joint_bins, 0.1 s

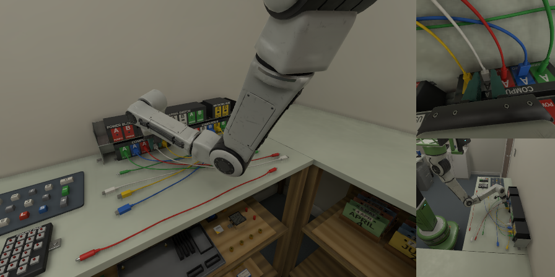R joints 14 22 -42 91 2 -86 30, 903 87 42, 42 -1 -91, 1 100 -1, 25. Torso joints 550. Base. Camera 167 245 419, 78 -44 -45, -51 -86 -3

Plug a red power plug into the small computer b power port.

129 125 129 139 126 121 127 67 128 128 128 128
